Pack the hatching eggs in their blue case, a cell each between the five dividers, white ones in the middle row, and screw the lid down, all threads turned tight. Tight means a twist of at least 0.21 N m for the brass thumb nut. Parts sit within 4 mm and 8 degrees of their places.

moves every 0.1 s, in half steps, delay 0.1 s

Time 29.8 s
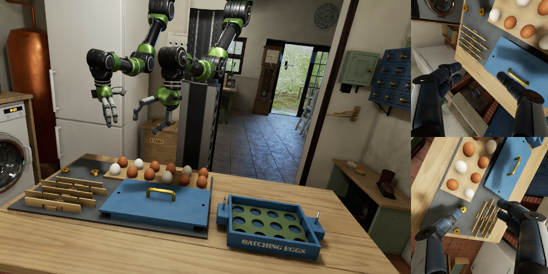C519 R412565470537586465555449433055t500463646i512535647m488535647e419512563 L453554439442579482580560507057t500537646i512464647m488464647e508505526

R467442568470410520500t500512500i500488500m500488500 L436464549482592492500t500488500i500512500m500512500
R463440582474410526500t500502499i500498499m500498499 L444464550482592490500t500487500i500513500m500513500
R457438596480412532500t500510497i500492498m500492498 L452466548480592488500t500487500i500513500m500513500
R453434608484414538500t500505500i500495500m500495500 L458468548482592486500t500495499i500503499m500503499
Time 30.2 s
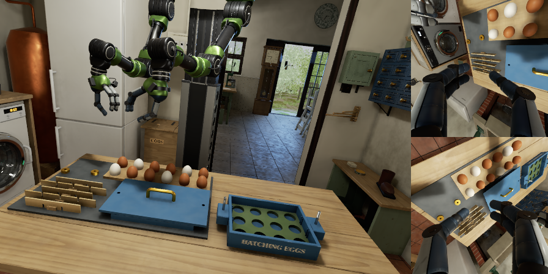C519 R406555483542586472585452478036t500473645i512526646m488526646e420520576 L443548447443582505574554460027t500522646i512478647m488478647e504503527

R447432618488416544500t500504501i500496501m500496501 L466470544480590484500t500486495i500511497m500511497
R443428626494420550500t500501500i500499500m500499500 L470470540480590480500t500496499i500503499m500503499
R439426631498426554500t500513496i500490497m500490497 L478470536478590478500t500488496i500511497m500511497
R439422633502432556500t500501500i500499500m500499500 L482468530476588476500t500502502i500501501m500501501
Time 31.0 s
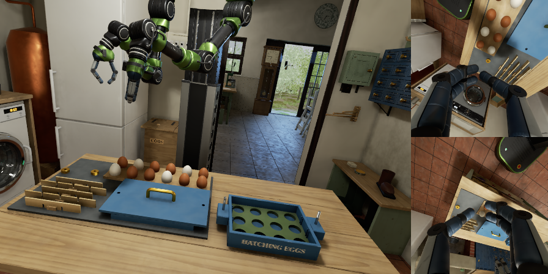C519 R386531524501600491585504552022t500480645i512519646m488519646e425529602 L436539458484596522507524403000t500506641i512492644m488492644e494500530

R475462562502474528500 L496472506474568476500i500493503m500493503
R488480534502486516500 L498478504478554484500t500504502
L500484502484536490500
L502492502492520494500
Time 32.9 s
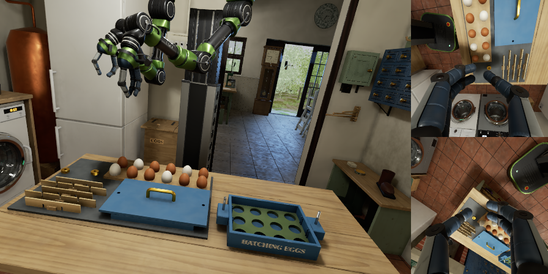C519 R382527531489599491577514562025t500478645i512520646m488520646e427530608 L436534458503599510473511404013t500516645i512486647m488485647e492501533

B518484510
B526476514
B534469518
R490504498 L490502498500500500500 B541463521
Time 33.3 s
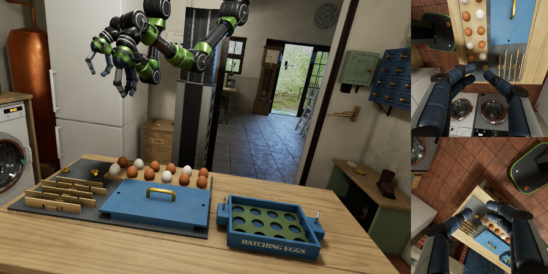C519 R375526520489599491575514565025t500478645i512520646m488520646e415530598 L431534449503599510477511403013t500516645i512485647m488485647e483501525

B545459523
L500500500 B547457525
B549457526
B549457526
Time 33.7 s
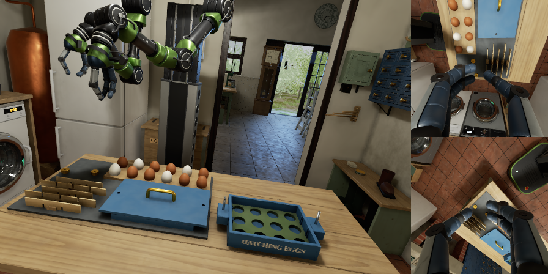C519 R358527497490599490570514570025t500478645i512520646m488520646e394530578 L419534430502599511484511402013t500516645i512485647m488485647e467501511

B546459525
B542462523
L503498505 B536467519
B530473516
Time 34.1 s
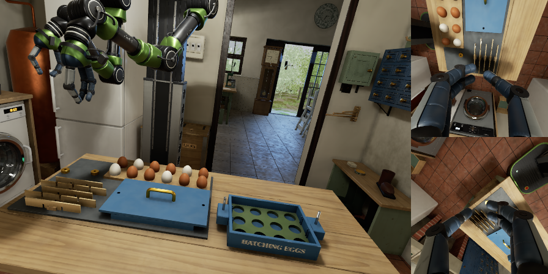C519 R345527475491599490565514575025t500478645i512520646m488520646e376530559 L411535413501599511491511401013t500516645i512485647m488485647e454502497

B522480512
B513488507
hold
hold
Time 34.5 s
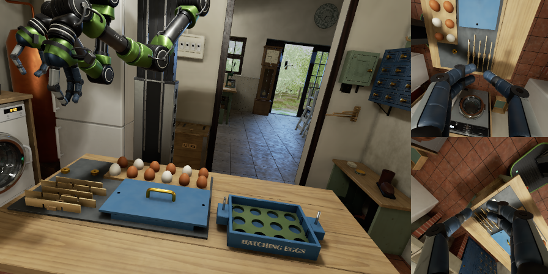C519 R341527467491599490563514576025t500478645i512520646m488520646e370530552 L409535407501599511493511401013t500516645i512485647m488485647e450502492

hold
hold
hold
hold
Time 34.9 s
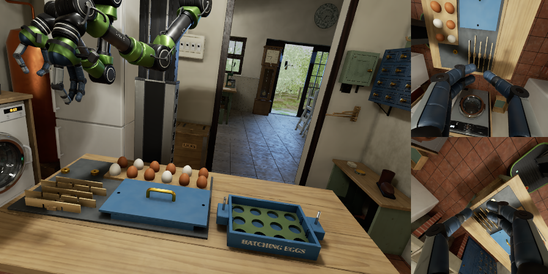C519 R342526469491599489563514576025t500478645i512520646m488520646e370530552 L410534408501599511493511401013t500516645i512485647m488485647e450502492

hold
hold
hold
hold
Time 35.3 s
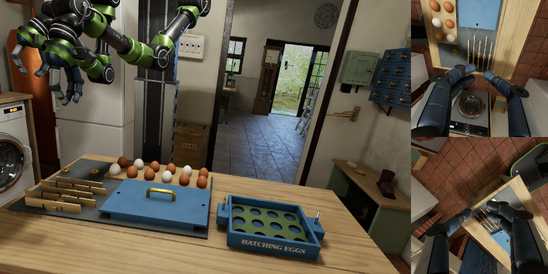C519 R342527468491599489563514576025t500478645i512520646m488520646e370530552 L409534407501599511493511401013t500516645i512485647m488485647e450502492

hold
hold
hold
hold
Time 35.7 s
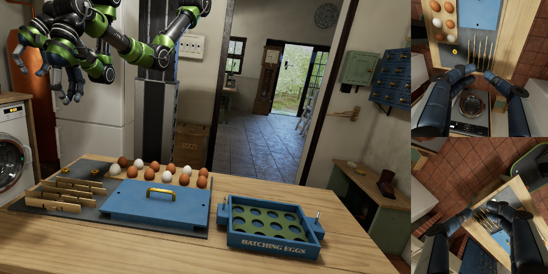C519 R342527468491599489563514576025t500478645i512520646m488520646e370530552 L409534407501599511493511401013t500516645i512485647m488485647e450502492

R502506502e500506498 L502506502e500506498
R503516505e500518498 L503516505e500516498
R503528505e500532498 L503530505e500530498
R502542502e499544496 L502540502e498540498
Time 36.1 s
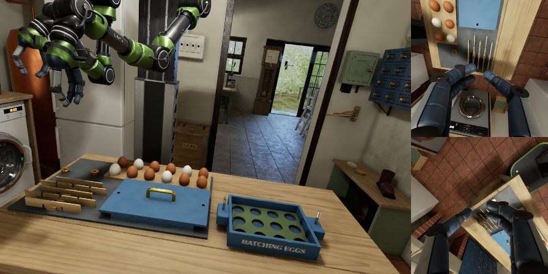C519 R342529468491599489563514576025t500478645i512520646m488520646e370532553 L409537407501599511493511401013t500516645i512485647m488485647e450504492

R502554500e500552500 L502554502e500550498
R502566500e501556504 L502564500e500554500
R502566502e501556506 L502566502e500556500
R502560502e502556502 L502560502e500554500
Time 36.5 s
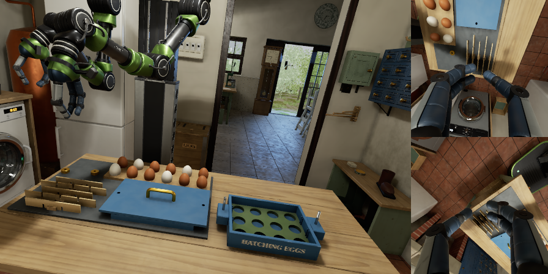C519 R342538468491599489563514576025t500478645i512520646m488520646e370539553 L409546407501599511493511401013t500516645i512485647m488485647e450510492

R501554504e500554500 L502554502e500552498
R502550502e499554496 L502550502e498552498
R502552502e499554496 L502552502e500552498
R502552502e499554496 L502552502e500552498
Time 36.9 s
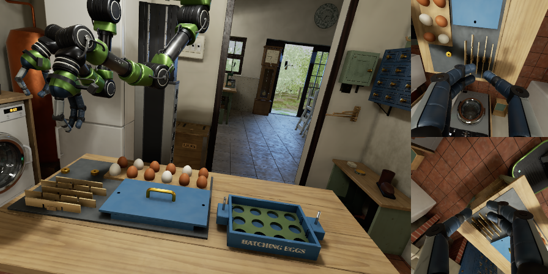C519 R342548468491599489563514576025t500478645i512520646m488520646e370550554 L409556407501599511493511401013t500516645i512485647m488485647e450522492

R502552502e499554496 L502552502e500552498
R502552502e498554498 L502552502e500552498
R502554502e500554498 L502552502e500552498
R502550502e499554496 L502550502e500552498
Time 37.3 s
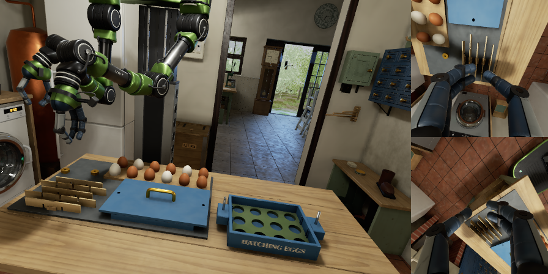C519 R342558468491599489563514576025t500478645i512520646m488520646e370559554 L409565407501599511493511401013t500516645i512485647m488485647e450531493

R502554502e500554498 L502554502e500552498
R502552502e499554496 L502552502e500552498
R502554502e500554498 L502554502e500552498
R502552502e498554498 L502552502e500552498
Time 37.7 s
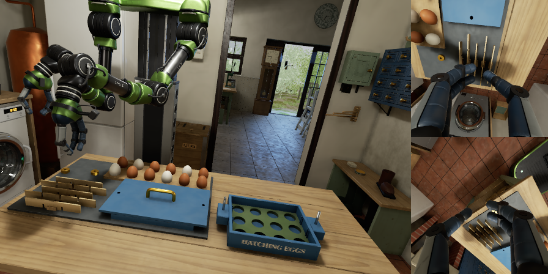C519 R342566468491599489563514576025t500478645i512520646m488520646e370566554 L409573407501599511493511401013t500516645i512485647m488485647e450538493

R502550502e499554496 L502550502e500552498
R502550502e499554496 L502550502e500552498
R502548500e499554494 L502548502e499552496
R502542500e498554489 L502542500e499550496
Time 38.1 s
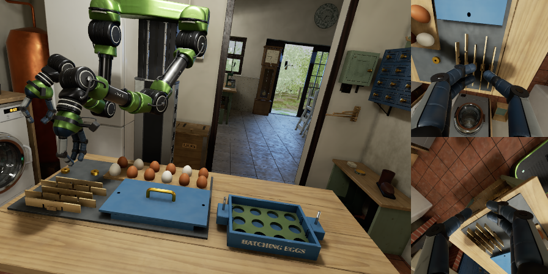C519 R342574468491599489563514576025t500478645i512520646m488520646e370575554 L409582407501599511493511401013t500516645i512485647m488485647e450547492

R502532500e498544487 L502530500e499540496
L502518500
R502506502 L502506502
hold
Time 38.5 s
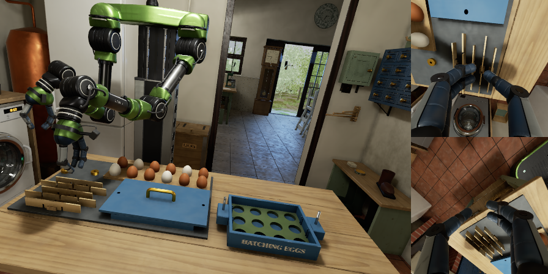C519 R342579468491599489563514576025t500478645i512520646m488520646e370583552 L409587407501599511493511401013t500516645i512485647m488485647e449554492

hold
L502520502
L502540502
L502556502
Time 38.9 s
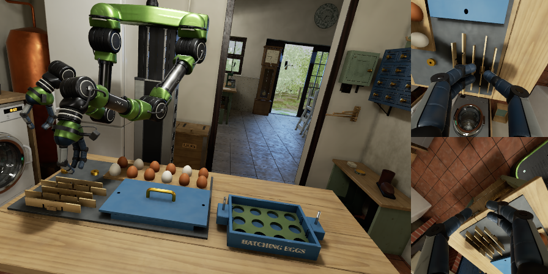C519 R342579468491599489563514576025t500478645i512520646m488520646e370583552 L409590407501599511493511401013t500516645i512485647m488485647e450555493

L502560502
L501556504
L501546504
L502528502
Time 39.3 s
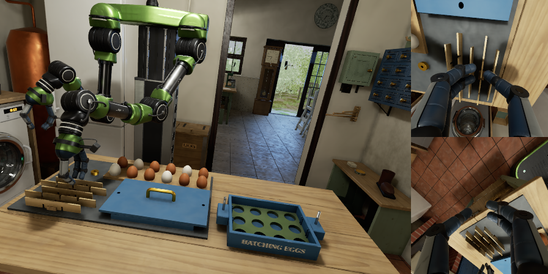C519 R342579468491599489563514576025t500478645i512520646m488520646e370583552 L409599408501599511493511401013t500516645i512485647m488485647e451557494

hold
hold
hold
L502500502
hold
